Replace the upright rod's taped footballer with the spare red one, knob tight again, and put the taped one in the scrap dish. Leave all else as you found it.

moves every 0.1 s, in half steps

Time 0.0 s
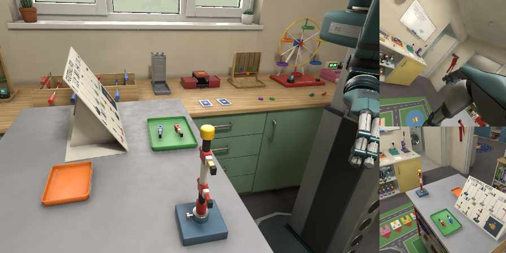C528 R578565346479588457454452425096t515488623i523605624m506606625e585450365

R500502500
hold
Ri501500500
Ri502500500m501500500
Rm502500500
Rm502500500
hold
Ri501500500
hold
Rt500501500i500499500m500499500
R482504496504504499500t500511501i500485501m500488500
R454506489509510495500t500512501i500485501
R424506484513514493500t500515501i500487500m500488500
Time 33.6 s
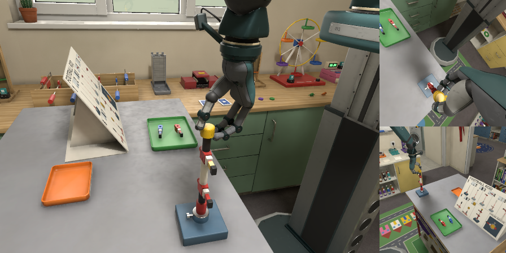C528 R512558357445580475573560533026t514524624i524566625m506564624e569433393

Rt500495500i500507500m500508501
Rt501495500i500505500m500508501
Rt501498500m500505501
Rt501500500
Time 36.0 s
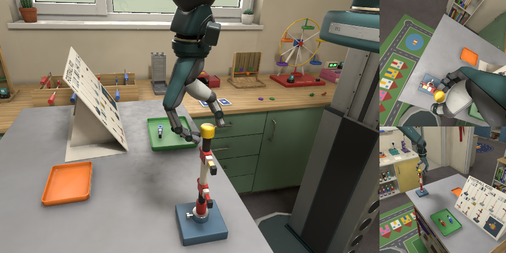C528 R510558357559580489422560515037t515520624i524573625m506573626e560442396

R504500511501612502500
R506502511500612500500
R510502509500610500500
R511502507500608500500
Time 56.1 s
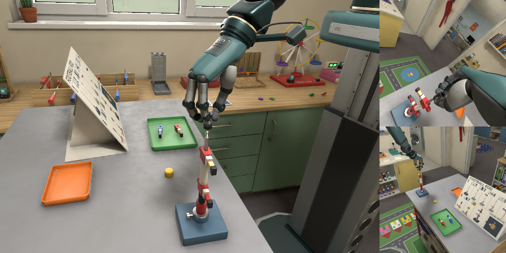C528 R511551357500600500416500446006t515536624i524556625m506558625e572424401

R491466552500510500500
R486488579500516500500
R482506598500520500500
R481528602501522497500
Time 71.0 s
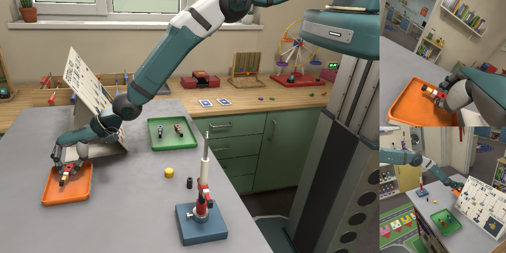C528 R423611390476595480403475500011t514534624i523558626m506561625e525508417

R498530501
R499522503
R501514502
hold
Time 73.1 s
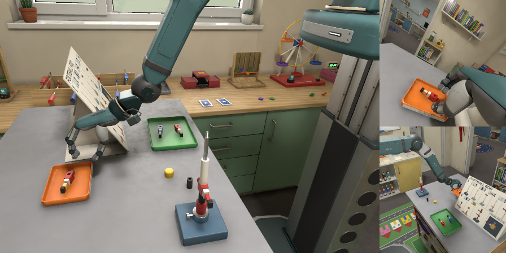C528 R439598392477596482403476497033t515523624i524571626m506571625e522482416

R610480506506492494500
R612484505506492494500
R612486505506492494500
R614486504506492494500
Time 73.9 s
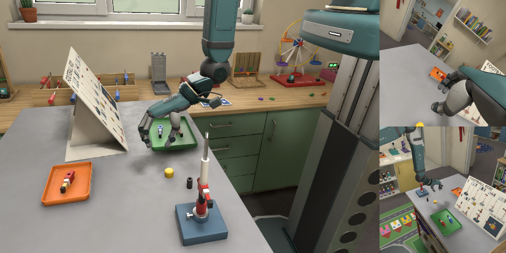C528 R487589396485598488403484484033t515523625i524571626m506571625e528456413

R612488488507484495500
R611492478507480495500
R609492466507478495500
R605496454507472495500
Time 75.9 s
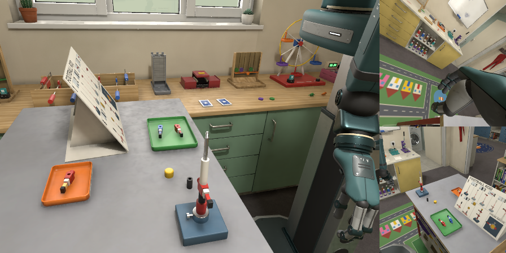C528 R580597337491600500483499402033t515523625i524571626m506571625e581457357

R599532469502470499500
R599534474500470500500
R596534477501470502500
R583530481501474502500
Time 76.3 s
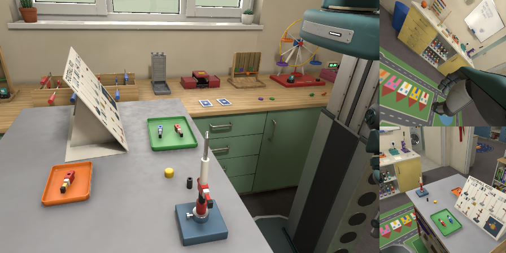C528 R597603332490600499502500400033t515523625i524571626m506571625e597463352

R565522486500482500500
R538512493500490500500
hold
R504502501
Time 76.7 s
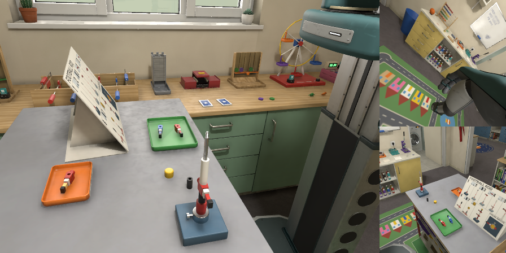C528 R605605330490599499511500401033t515523625i524571626m506571625e603466350

hold
hold
hold
B500500498
B500500493
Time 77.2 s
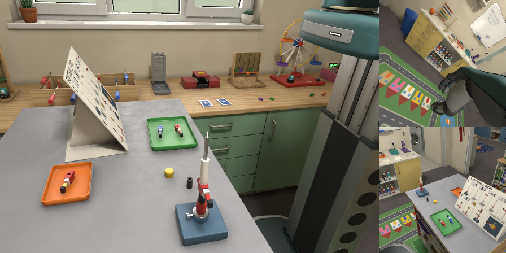C528 R605605330490599499511500401033t515523625i524571626m506571625e604466350

B500500484
B500500475
R498502501 B500500467
B500500460
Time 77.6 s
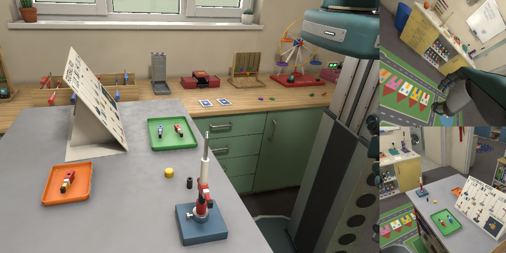C528 R598605331490599500504500400033t515523625i524571626m506571625e598466352

B500500452
B500500445
R498502501 B500500439
B500500434
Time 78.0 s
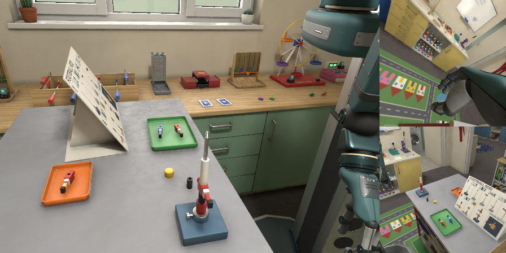C528 R582605336490599501488500401033t515523625i524571626m506571625e585466356

B501500429
B501500425
B500500421
B500500418
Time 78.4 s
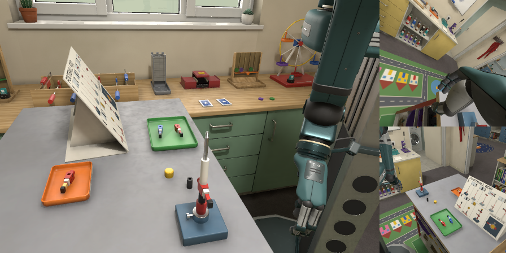C528 R559605349490599504464500407033t515523625i524571626m506571625e569466366

B500500417
B501500415
B501500415
B500500415
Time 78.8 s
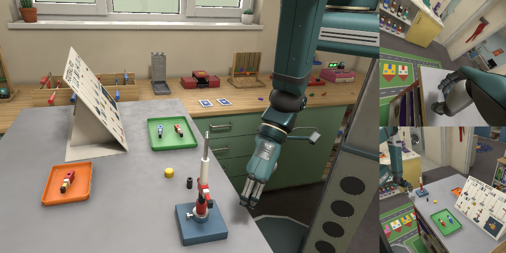C528 R539606367492599506442500418033t515523625i524571626m506571625e553466381

R501502502500502500500 B500500417
B500500419
R500502500500500500500 B501500422
B501500427
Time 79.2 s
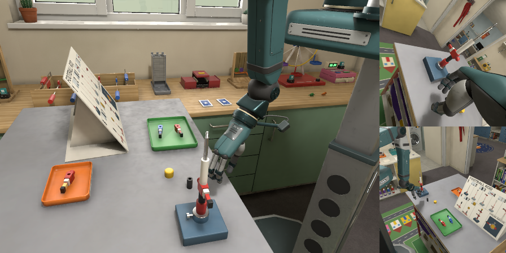C528 R525606388494600508424500435033t515523625i524571626m506571625e542466399

B500500431
B500500436
B500500443
B501500450
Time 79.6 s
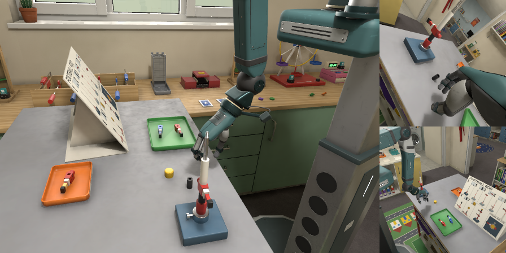C528 R518605406495600509414500449033t515523625i524571626m506571625e537466414

B500500456
B500500464
B500500472
B501500481
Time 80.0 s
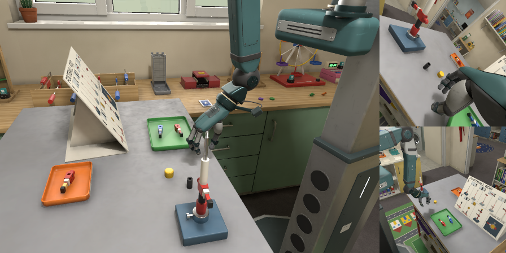C528 R516605415496600509409500458033t515523625i524571626m506571625e535466424

R500502500 B500500489
R501502497 B502500496
B511500499
B525500500
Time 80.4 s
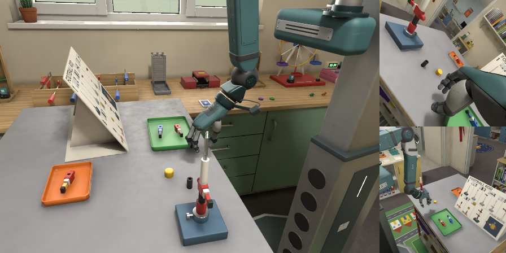C528 R515605419496599509409500459033t515523625i524571626m506571625e534466426

B539500499
B550500497
B557500497
B561500498
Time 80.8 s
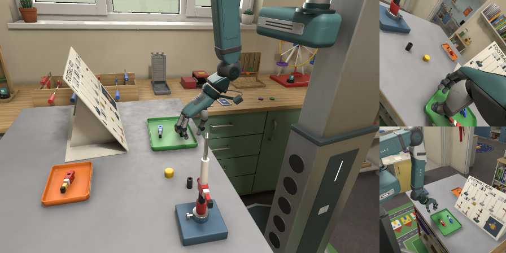C528 R506606440496600509409500459033t515523625i524571626m506571625e526466445

B561500498
B558500498
B550500499
B538500500
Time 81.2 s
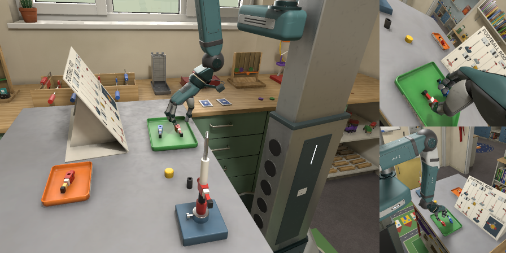C528 R496606462496600508409500459033t515523625i524571626m506571625e517465467

B525500499
hold
hold
hold
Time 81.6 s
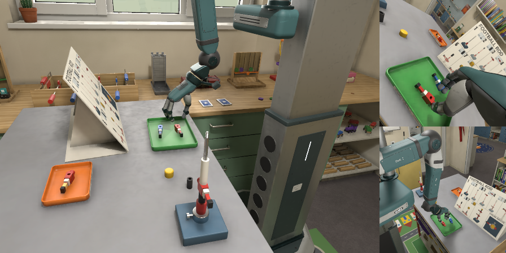C528 R494605467496600509408500460033t515523625i524571626m506571625e514465473

hold
hold
hold
hold
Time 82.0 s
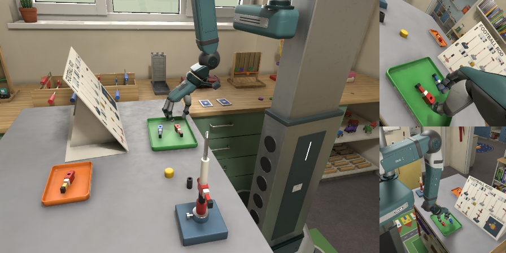C528 R494606467496600508409500460033t515523625i524571626m506571625e514465473

hold
hold
R505528485500502500500
R505552485499504498500
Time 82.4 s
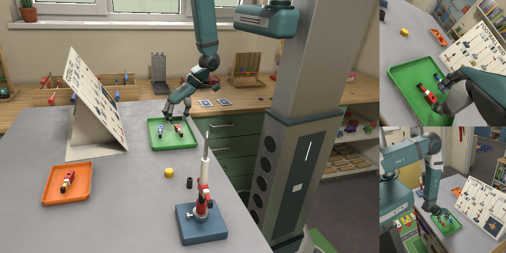C528 R495609467497600508408500460033t515523625i524571626m506571625e514467473

R505554485
R504540488500502500500
R504522488
hold
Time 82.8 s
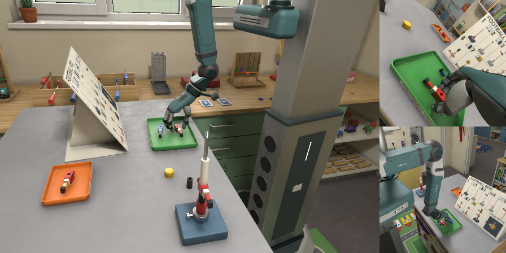C528 R495616467497600508408500461033t515523625i524571626m506571625e512476473

R504502486
Rt500506500i500495500m500495500
hold
Rt500506500i500495500m500495500
Rt500506500i500494500m500495500
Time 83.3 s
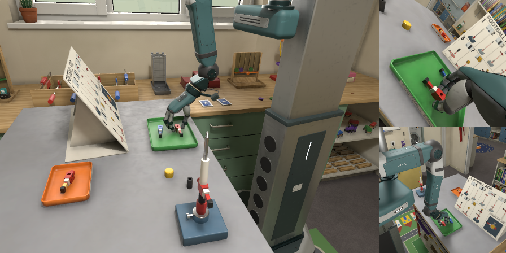C528 R495616467497600508408500461023t515528625i524566626m506566625e512476473

Rt500505500i500494500m500495500
Rt500505500i500494500m500495500
Rt500506500i500494500m500494500
Rt500501500i500499500m500497500
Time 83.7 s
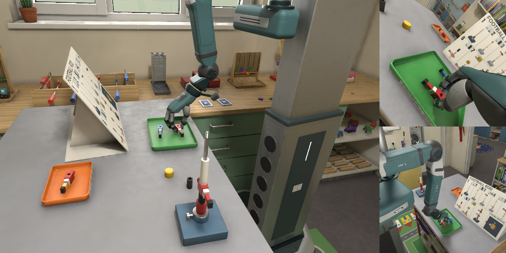C528 R494616467497600508408500461014t515532625i524561626m506561626e512476473

Rt501507497i500497498m500497498
Rt501514495i499494497m500495497
Rt502518493i499492497m500493496
Rt501517495
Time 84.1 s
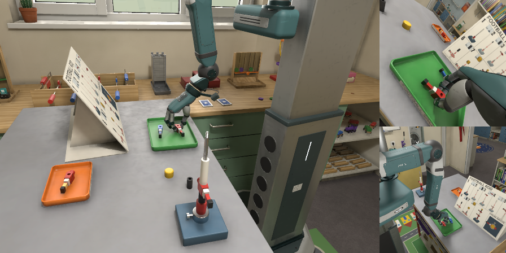C528 R495616467497600508408500461012t515534624i524560625m507561625e512476473

hold
Rt501515495
Rt502515495
hold
hold
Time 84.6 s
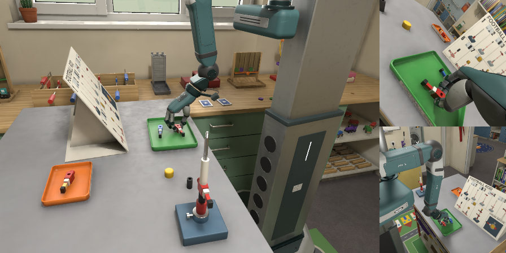C528 R495616467497600508408500461011t515534624i524560625m507561625e512476473

R505502485
R506500481
R505500479
R506502481500500500500
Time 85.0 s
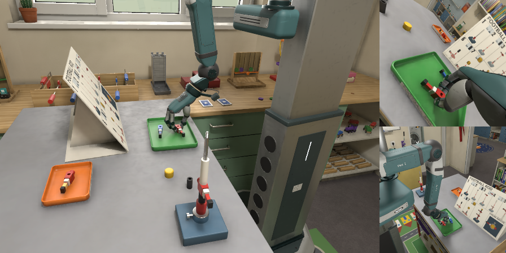C528 R495616466497600507408500461011t515534624i524560625m507561625e512476472

R507502483
hold
hold
hold
R504474486
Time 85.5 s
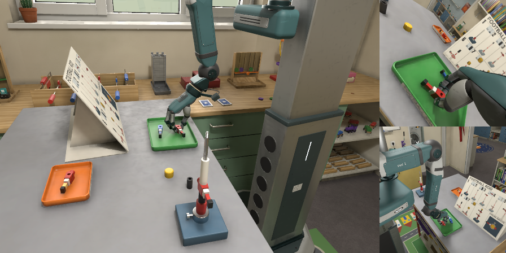C528 R495616465497600507408500461011t515534624i524560625m507561625e513476472

R504444486
R504428486
R504424486
R500412487
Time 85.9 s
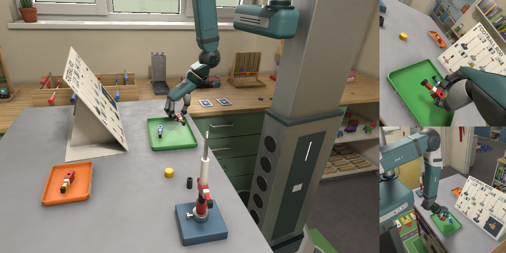C528 R495602465497600507408500461011t515534624i524560625m507561625e515461472

R495400487
R493394487
R493394487t503515495
R493392486502502499500
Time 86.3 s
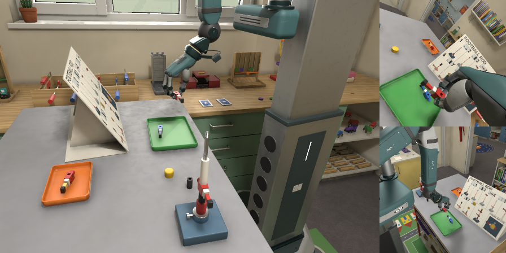C528 R492580466497600507408500461011t515534624i524560625m507561625e525439476

R491392486
R486394486
R478398486502502499500
R456412488500504500500
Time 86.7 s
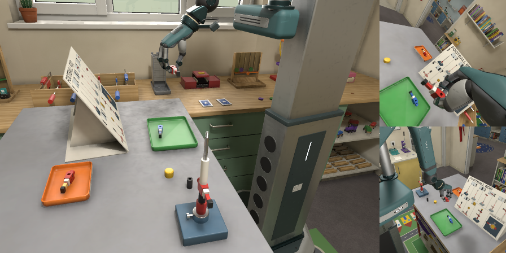C528 R488557466497600507408500462011t516534624i525560625m507561625e540420481

R435430489500506500500
R418458489502508499500
R410482492502508499500
R420500490501506502500
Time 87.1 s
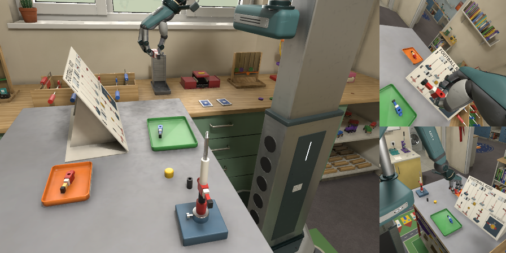C528 R472546467498600507406501466011t516534624i525560625m507561625e543417484

R439508490501504502500
R469508490
hold
hold
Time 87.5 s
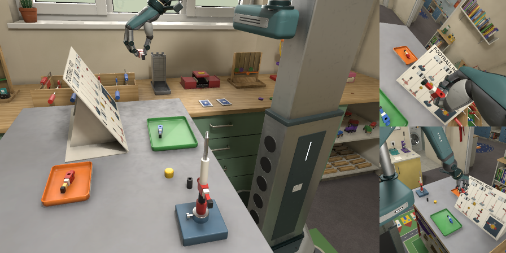C528 R463547467498600508405501468011t516534624i525560625m507561625e538421484

hold
hold
R503502484
B498500500
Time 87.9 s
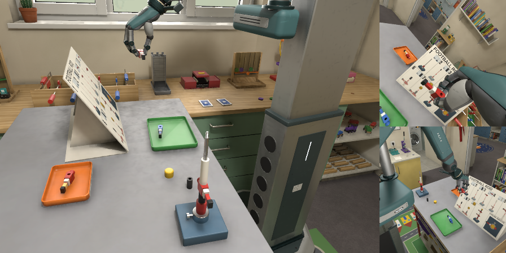C528 R463547467498600508405500468011t516534624i525560625m507561625e538421484

B493500500
B485500499
B477500499
B469500499
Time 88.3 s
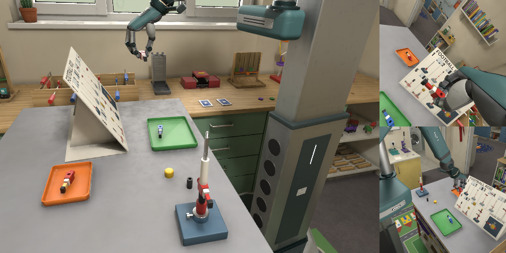C528 R465547461498600507405500468011t516534624i525560625m507561625e540421479

B461500499
B454500499
B449500499
B443500498
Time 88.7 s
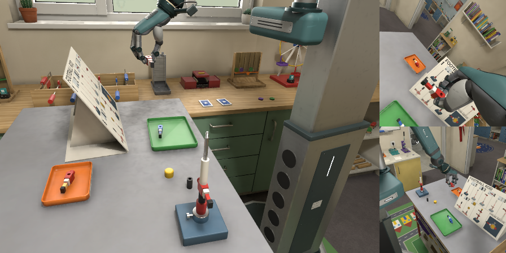C528 R472547446498600507405500468011t516534624i525560625m507561625e548421462

B438500497
B433500498
B430500498
B429500497
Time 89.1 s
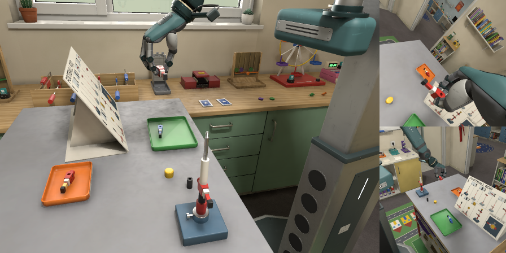C528 R483547418498600508405501469011t516534624i525560625m507561625e558421437

B428500497
B427500497
R503500497500500500500 B427500497
B429500497
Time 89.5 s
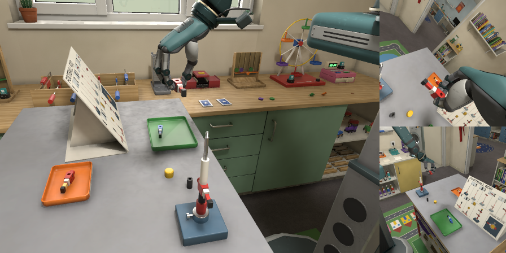C528 R497547388498600508405501470011t516534624i525560625m507561625e570421409

B431500497
B434500497
B438500497
B443500497
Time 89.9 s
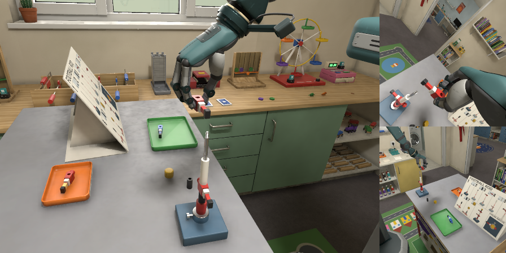C528 R507547364498600508404501471011t516534624i525560625m507561625e581421383

B449500497
R499502503 B455500498
B462500499
B469500499
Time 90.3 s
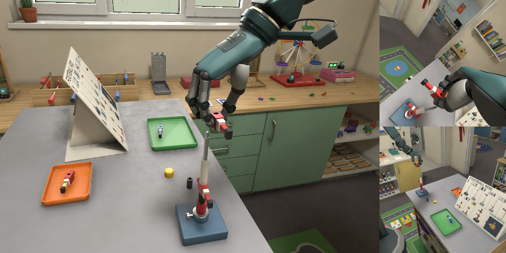C528 R513547349498600508404501471011t516534624i525560625m507561625e588421366

B477500499
B485500499
B493500500
hold
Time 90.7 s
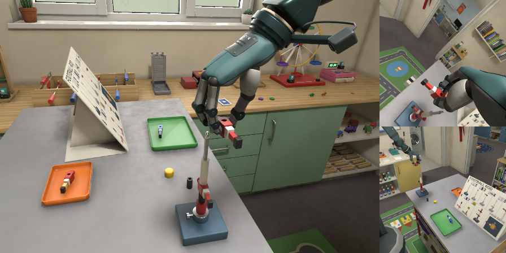C528 R515547343498600508404501472011t516534624i525560625m507561625e590421359

hold
hold
hold
hold
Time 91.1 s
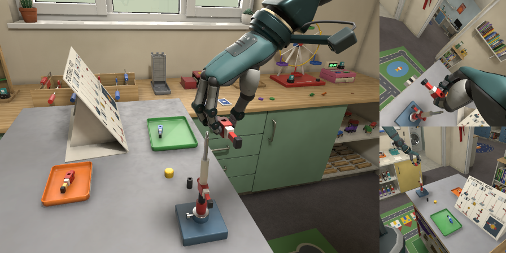C528 R515547343498600508404501472011t516534624i525560625m507561625e590421359

hold
R495506521498506501500
R489510540498510501500
R484512550499514503500
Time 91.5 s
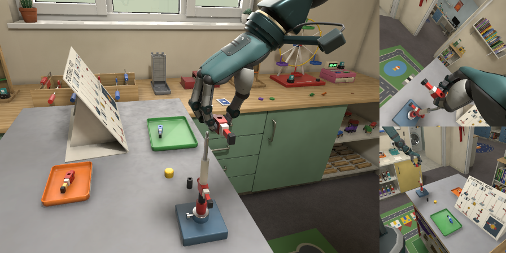C528 R514548348498600507403500476011t516534624i525560625m507561625e589422361

R485514552499514503500
R489522542498512501500
R493526528498508501500
R497518516
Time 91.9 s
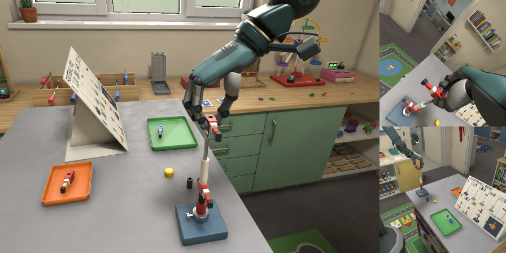C528 R511552355498600506401499484011t516534624i525560625m507561625e586425364

R498508507
R501502502
hold
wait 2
R501502502
